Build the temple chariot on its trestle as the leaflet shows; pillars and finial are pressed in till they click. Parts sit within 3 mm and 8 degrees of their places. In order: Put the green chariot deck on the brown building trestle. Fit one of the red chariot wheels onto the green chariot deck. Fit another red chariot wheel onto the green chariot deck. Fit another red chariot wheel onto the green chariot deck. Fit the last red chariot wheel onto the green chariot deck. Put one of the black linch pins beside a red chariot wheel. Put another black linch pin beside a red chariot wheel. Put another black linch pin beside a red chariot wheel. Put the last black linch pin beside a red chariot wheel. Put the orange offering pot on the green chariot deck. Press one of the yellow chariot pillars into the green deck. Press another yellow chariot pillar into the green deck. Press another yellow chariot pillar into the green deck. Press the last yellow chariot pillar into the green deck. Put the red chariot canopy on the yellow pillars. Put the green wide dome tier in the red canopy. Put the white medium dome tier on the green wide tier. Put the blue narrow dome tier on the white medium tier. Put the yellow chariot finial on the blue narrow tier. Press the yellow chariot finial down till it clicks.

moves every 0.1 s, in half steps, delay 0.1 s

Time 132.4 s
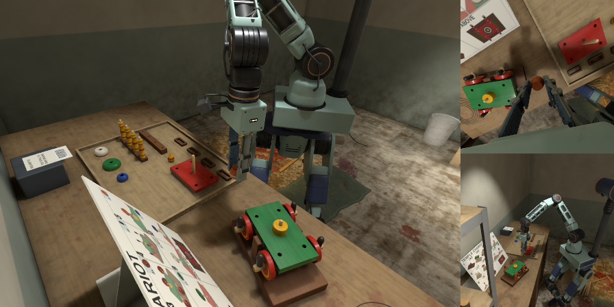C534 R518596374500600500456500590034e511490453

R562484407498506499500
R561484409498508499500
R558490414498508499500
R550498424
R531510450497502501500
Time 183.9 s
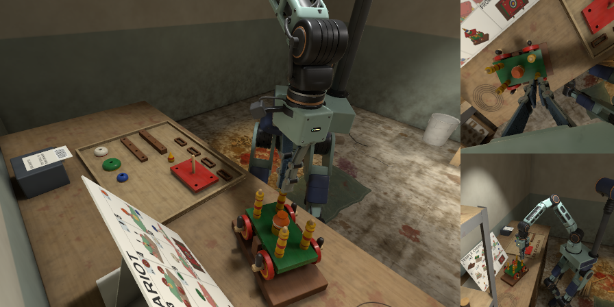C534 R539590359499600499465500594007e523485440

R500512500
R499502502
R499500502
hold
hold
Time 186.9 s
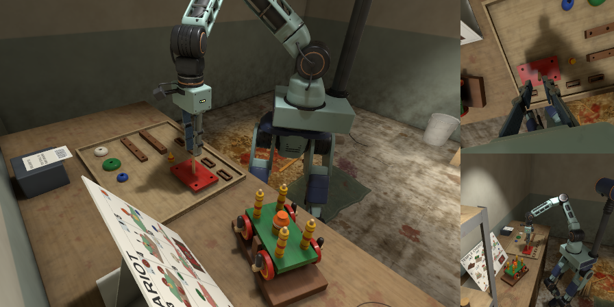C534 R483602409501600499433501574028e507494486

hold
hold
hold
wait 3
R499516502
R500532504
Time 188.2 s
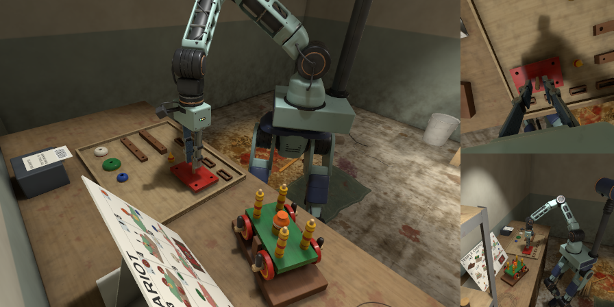C534 R483615410500600500432500574028e503499484

R500502500
R500500500500500500472
hold
hold
hold
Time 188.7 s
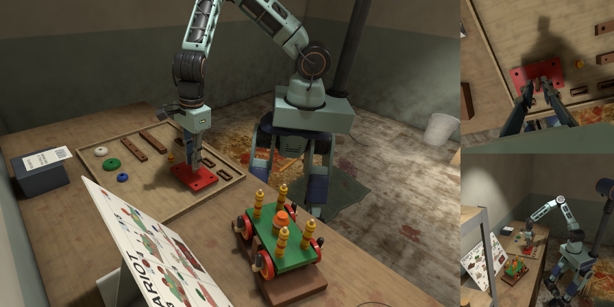C534 R483615410500600500432500574017e503499484

hold
hold
hold
hold
R500480500
R502454501
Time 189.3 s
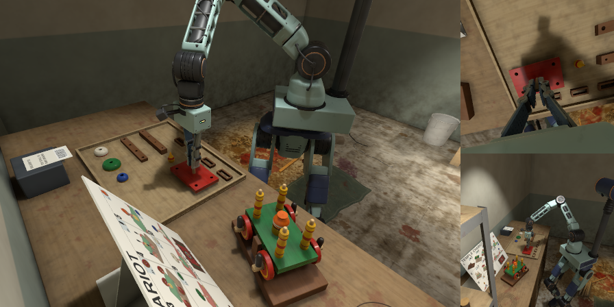C534 R483614410500600500432500574009e503498484

R502422501
R503400499
R509392489
R520396476
R538412456503504499500
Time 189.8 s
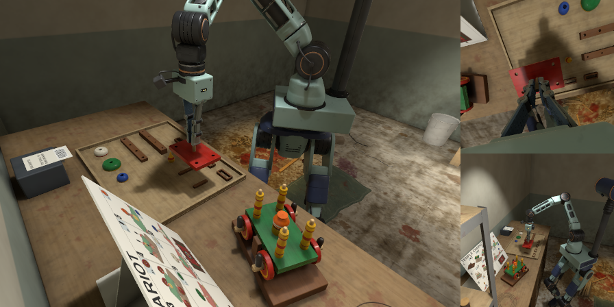C534 R485589408500600499433500574009e513487487

R551432435503510499500
R561452418500514500500
R567468416498516499500
R568476412498516499500e505492436
R569482411498516499500e502498433
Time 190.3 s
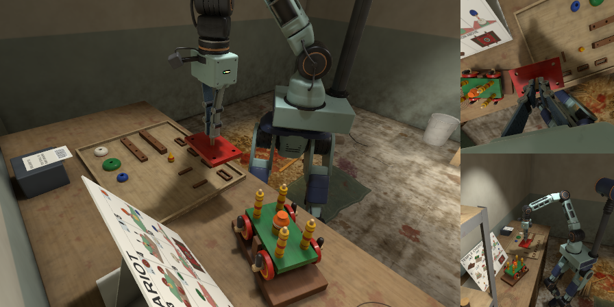C534 R501576388500600500443499582009e518482471

R568484412498514499500
R568482412498514499500
R568480412498514499500
R569482411498516499500
R571484411498518499500
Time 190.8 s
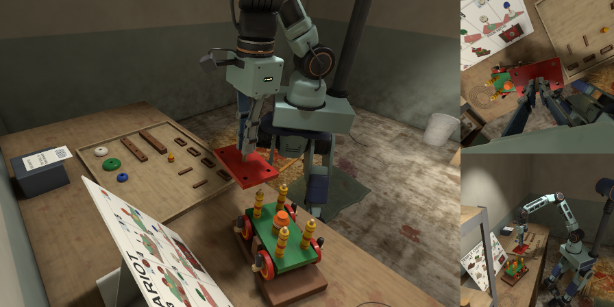C534 R520571364500600501455499589009e521482451

R567488414498518499500
R562498421497514501500
R554510430497508501500
R533520456498504499500
R513526482
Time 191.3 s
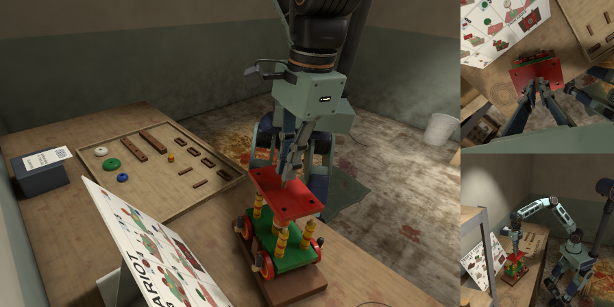C534 R536572346499600500464499593009e525487434

R501516498498500499500
hold
hold
R500500500
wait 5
R500500500
R500504500499500502500
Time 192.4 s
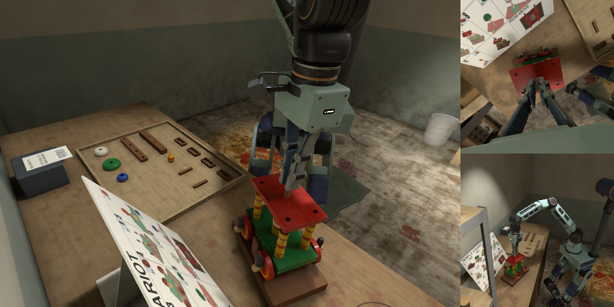C534 R536575345500600500465500594009e524488432

R500508500
R500508500
R500508500
R500508500
R500508500
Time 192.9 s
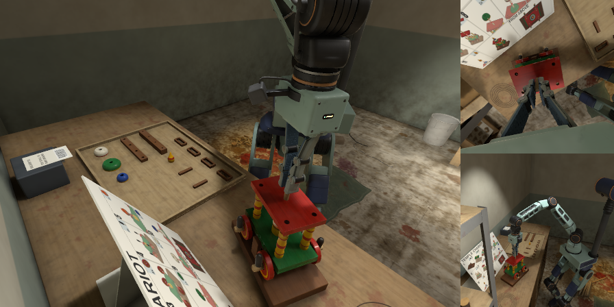C534 R536577345499600500465500594009e524489431

R500508500
R500510500
R500510500
R500506500
hold
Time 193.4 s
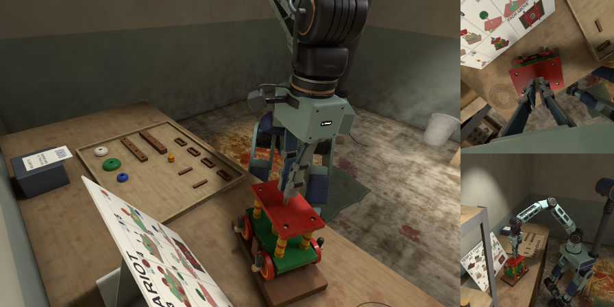C534 R536580345499600500465500594009e524489431

hold
hold
R500500500500500500517
hold
hold
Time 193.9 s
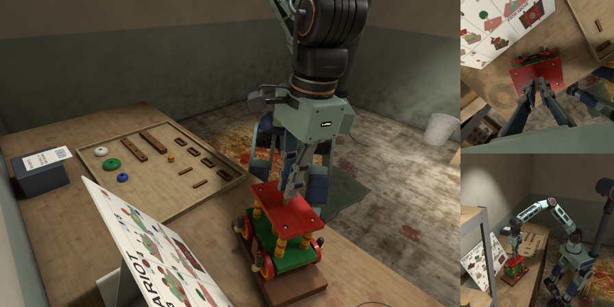C534 R536580345499600500465500594015e524489431

hold
hold
R500488500
R499468502
R490442507
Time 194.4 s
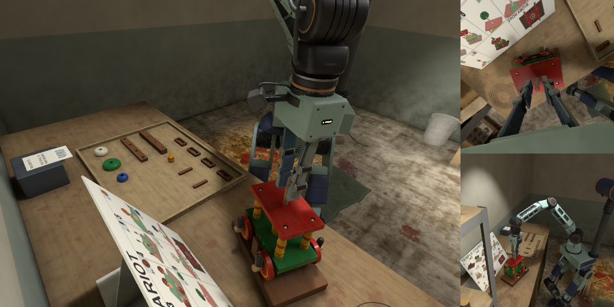C534 R536577345499600500465500594026e524488431

R480422515
R456440530500496500500
R428474547502494501540
R413510557502492501540
R413530557500490500540
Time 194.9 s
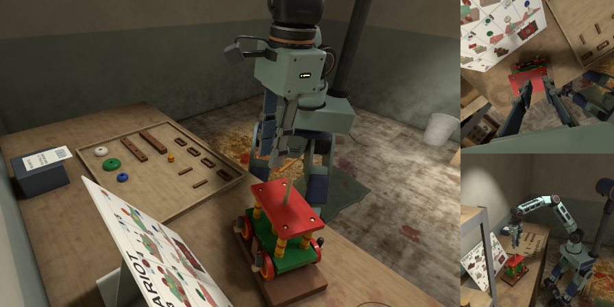C534 R522566354499600500461500592039e522485442

R415538556500490500536
R416540554502492501500
R416540554502494501500
R414540555502492501500
R416540554500492500500
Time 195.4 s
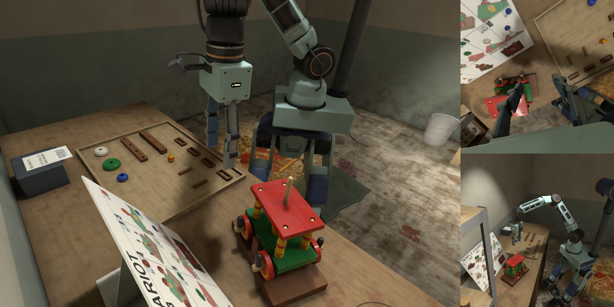C534 R499576368499600500454500589075e513488454

R416540554500492500500
R415540556500494500500
R414540555502494501500
R416540554501494503500
R416540554499492502500
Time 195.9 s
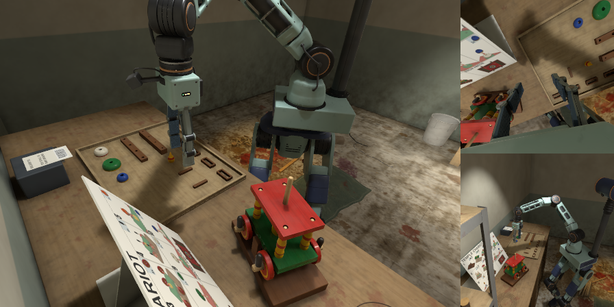C534 R478586381500600500448500586075e506494462

R415538556500492500500
R415540556500494500500
R418540555501494503500
R418538555501492503500
R415538556500492500500
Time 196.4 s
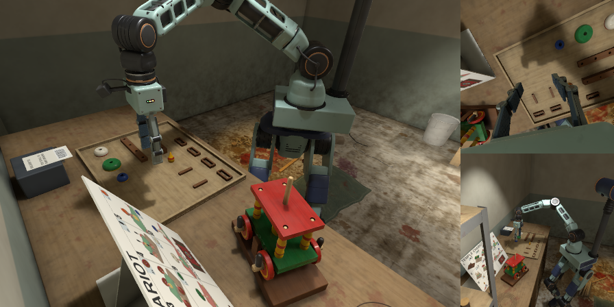C534 R453598397500600500442500581075e497506471

R415540556500494500500
R416540554501494503500
R418540555501492503500
R417540557500492500500
R418540555500492500500
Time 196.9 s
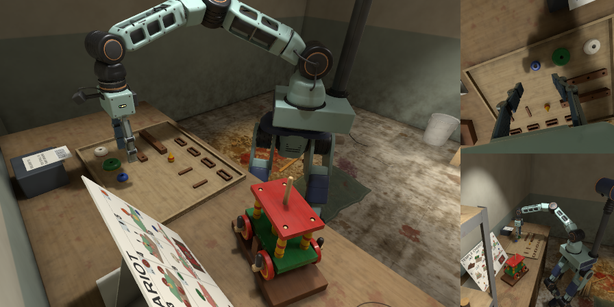C534 R430609411501600500436501577075e490520474

R422542550501494503500
R432544544501494503500
R453538531
R478532514
R495518502
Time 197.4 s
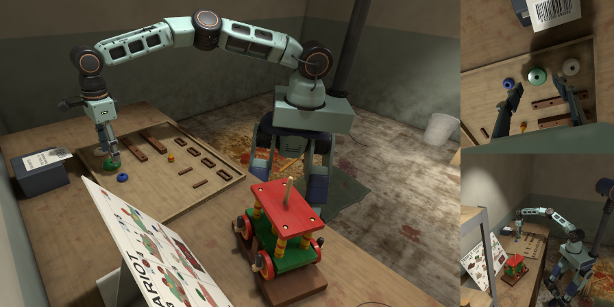C534 R415619421501600500432500574075e487533470

R498508499
hold
hold
hold
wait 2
R499508497
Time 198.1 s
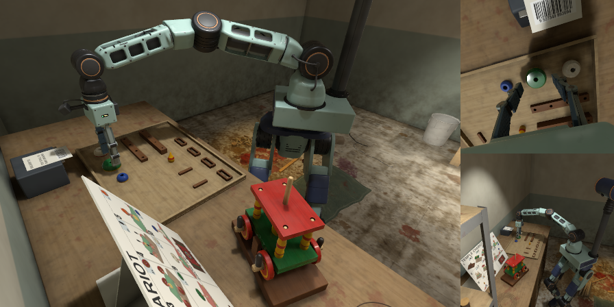C534 R414621421500600500432500574075e486534470

R500518496
R501526494
R498528495498498499500
R499522497
R500512500500500500500
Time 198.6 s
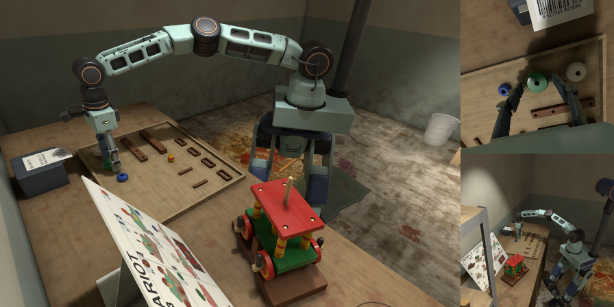C534 R414627420500600499432501573075e486538469

hold
hold
R500500500500500500472
hold
hold
hold
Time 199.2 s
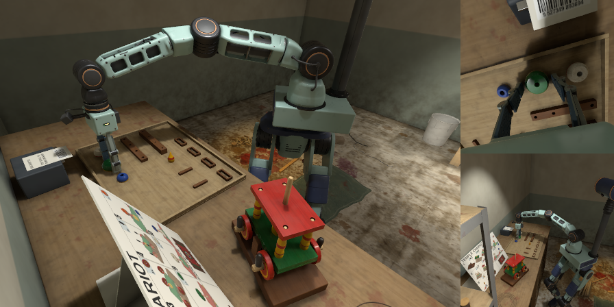C534 R414627420500600500432500573067e486538469

hold
hold
hold
hold
R504482495
R513462491
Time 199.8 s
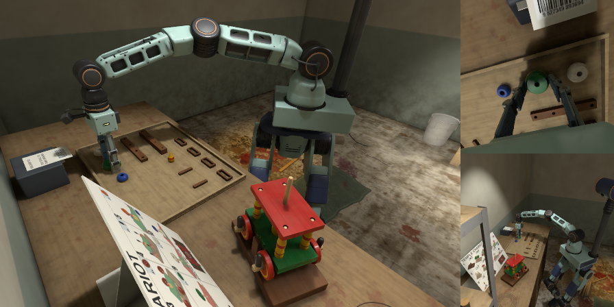C534 R414627420500600500432500573057e486538469

R538448475
R563446458500502500500
R578446450500506500500
R584452446499510497500e523432504
R585456444499512497500
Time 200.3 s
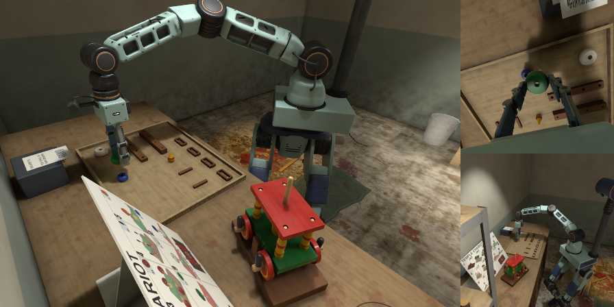C534 R431612409499600500435500576057e490520473

R585458444501510498500
R585460444501508498500
R585460444499506497500
R587460443499506497500
R588458441498508499500
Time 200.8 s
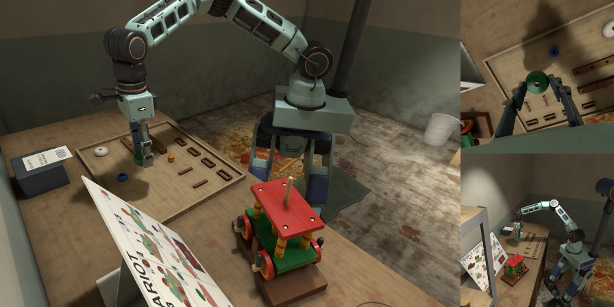C534 R452602397500600500441500581057e495509471

R587458443500508500500
R586458445501508498500
R585460444499508497500
R585460444499508497500
R586460445501506498500
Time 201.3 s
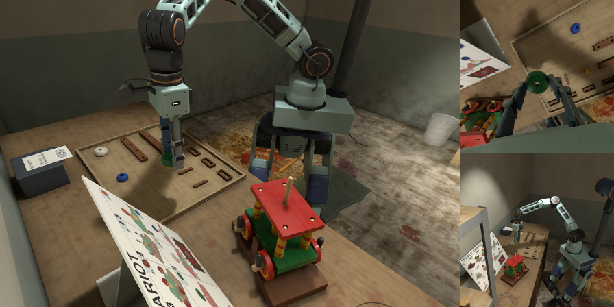C534 R476591382499600499448500585057e503497464

R586460445500506500500
R585460444498508499500
R586458445499508497500
R586460445501508498500
R586458445500508500500
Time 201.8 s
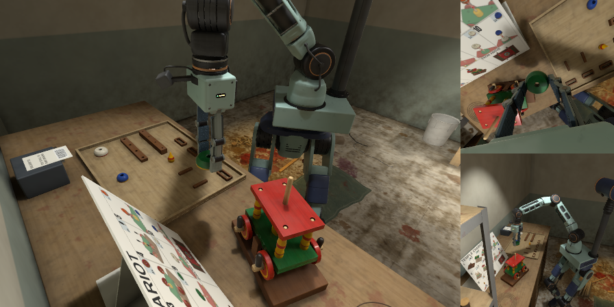C534 R500580368500600500454500589057e511490455

R588458446500508500500
R586460447498508499500
R585460444499508497500
R586460445499508497500
R583468448500506500500
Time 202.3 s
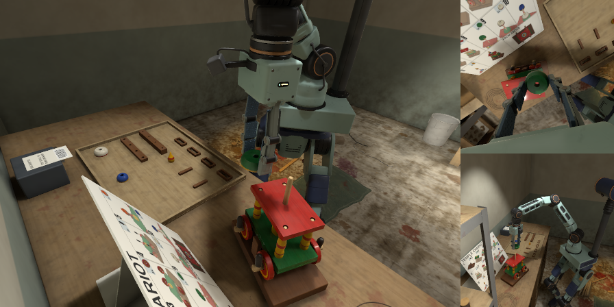C534 R526567352500600500462500593057e522486440

R571480455500506500500
R544500470
R520516485
R503514497
hold
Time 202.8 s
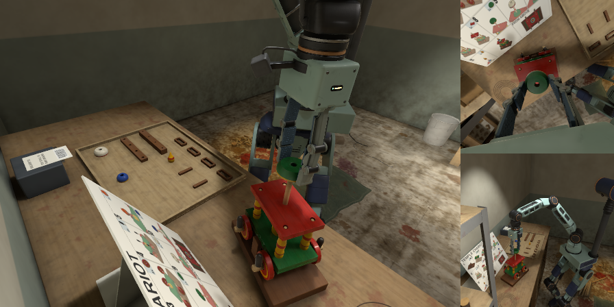C534 R537567345500600500465500594057e526487433

R500500500
hold
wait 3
R498506499499500502500
R498512499
R500514500
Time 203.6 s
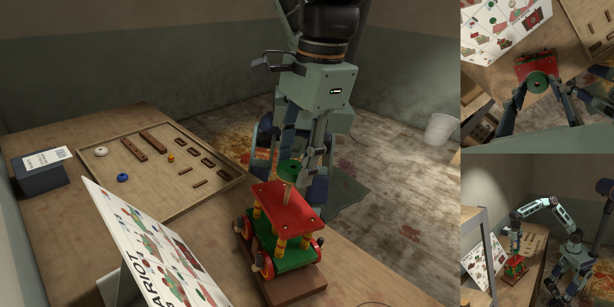C534 R537568345499600500465500594057e526487433

R500516500
R500526500
R500538500
R498550499
R498556499
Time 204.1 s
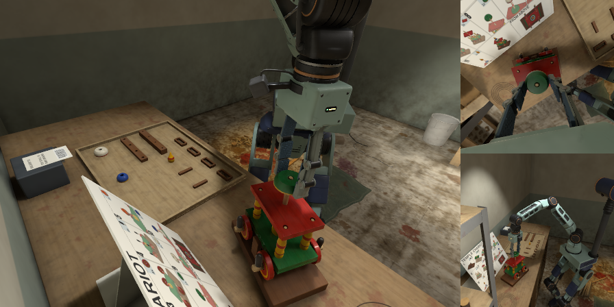C534 R537575345499600500465500594057e524488432

R500548500
R500534500
R500522500
R500514500
R500506500
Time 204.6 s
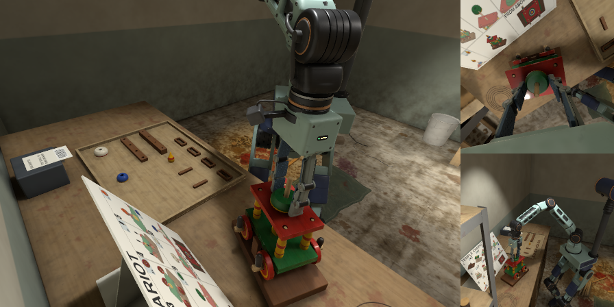C534 R537586345499600500465500593057e522492430

hold
hold
hold
R500500500500500500511
hold
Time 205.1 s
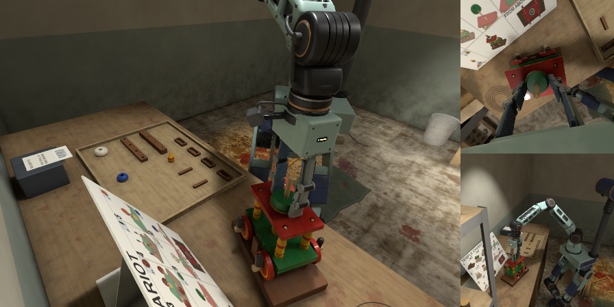C534 R537586345499600500464500593060e522492430

hold
hold
hold
R500484500
R500464500
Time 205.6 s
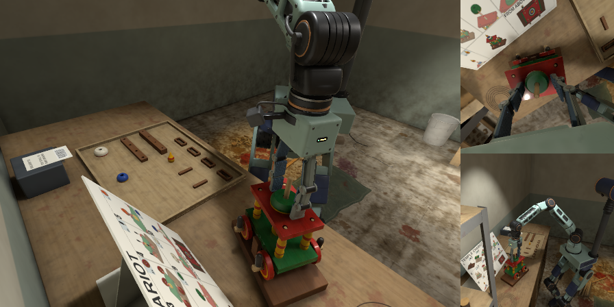C534 R537585345499600500464500593068e522492430

R499432502
R496408505
R476410520
R450430537500500500494
R427464550499496502500
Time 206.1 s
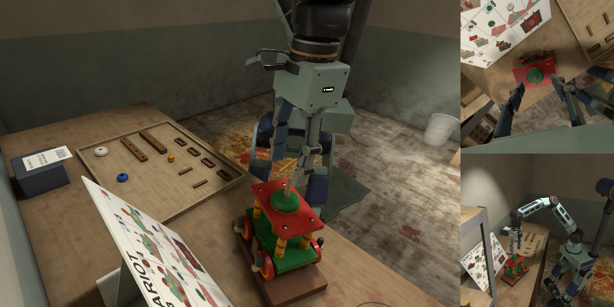C534 R533566347499600499464500593068e525486435

R416500559500490504500
R413526562500490504500
R414534560499492502500e480498554
R414536560499492502500
R416536559500492504500
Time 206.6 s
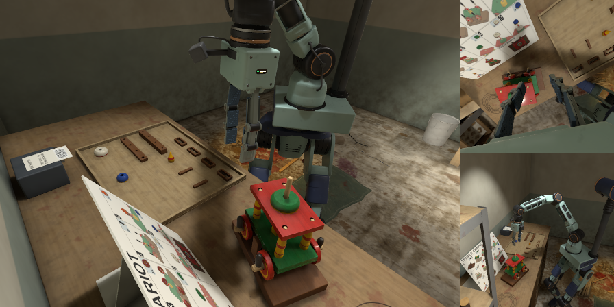C534 R507569364497600497457501590062e518484453

R416536559500494504500
R413538562499494502500
R413538562499494502500
R414536560498494504500
R416536561498494504500
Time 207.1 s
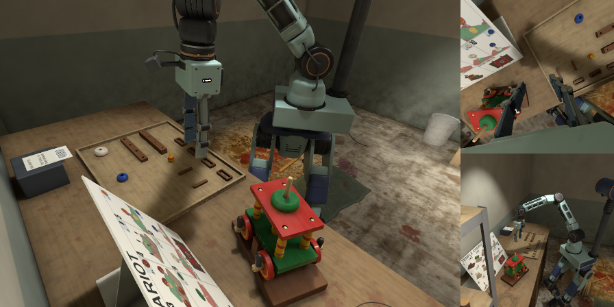C534 R484580380495600496451501587062e511488466

R416536559498494504500
R413536562500494504500
R413536562500494504500
R416534559498492504500
R416536561499492502500
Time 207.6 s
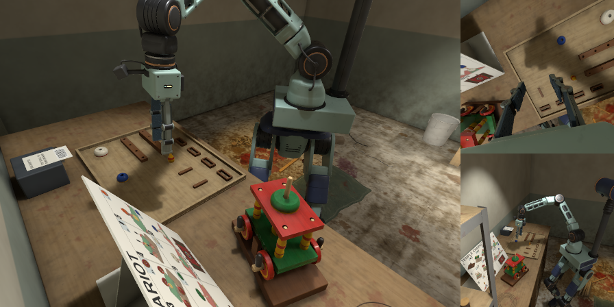C534 R461589396493600494445501584062e504495476

R413536562499494502500
R416536561498494504500
R415536562500494504500
R415536562500494504500
R414538560498494504500
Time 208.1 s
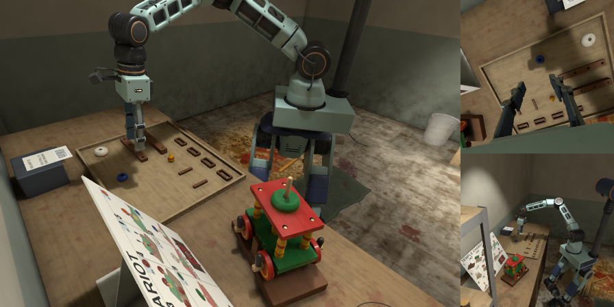C534 R437599411492599493440501580062e497507484

R416538561498494504500
R415536562498494504500
R416536561498494504500
R416536561498494504500
R418536560500494504500
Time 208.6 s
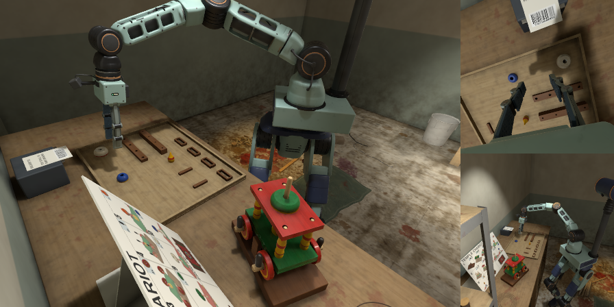C534 R414609427491599490435502576062e491523486

R422538557499494506500
R432540548498494504500
R455538532
R479532512
R493516501
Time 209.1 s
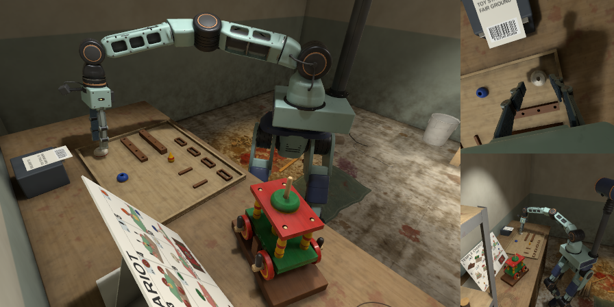C534 R399620438490599489432501573062e486538481

R498504499
R498500499501500503500
hold
hold
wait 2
R501508498
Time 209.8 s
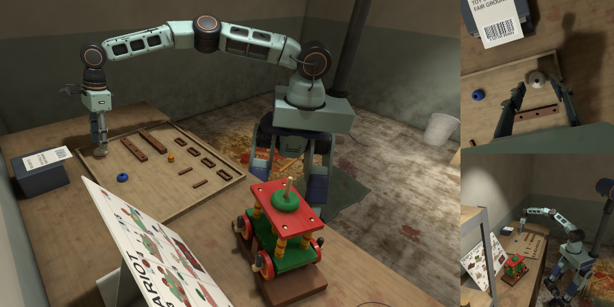C534 R398620438488599489432500573062e486537482

R500518496
R499526497
R499528497
R499522497
R499512497
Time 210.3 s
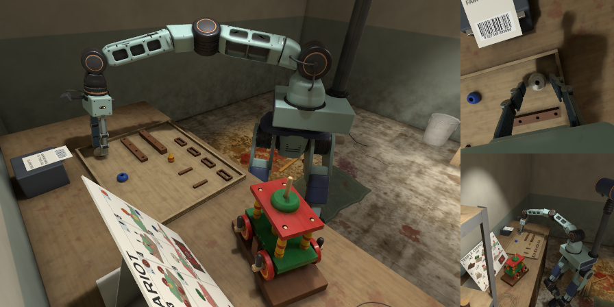C534 R398626437489599489432500573062e486541481

R500504500
hold
hold
R500500500500500500472
hold
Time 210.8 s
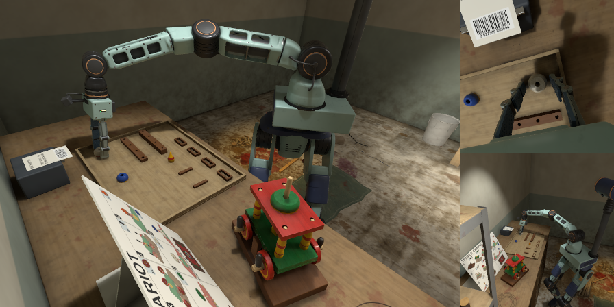C534 R398627437488599489432500573062e486541481

hold
hold
hold
hold
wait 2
R506484496
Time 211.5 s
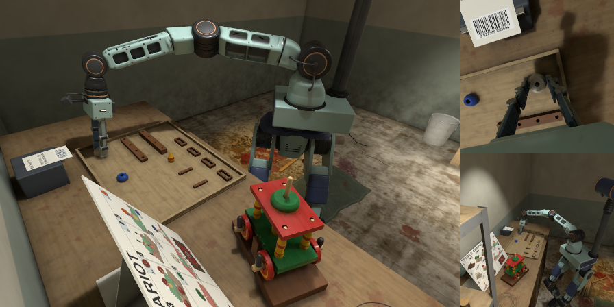C534 R398627437488599489432500573045e486541481

R517468488
R540456470500504500500
R566458451500506500500
R581460442500506500500
R586462440499506497500
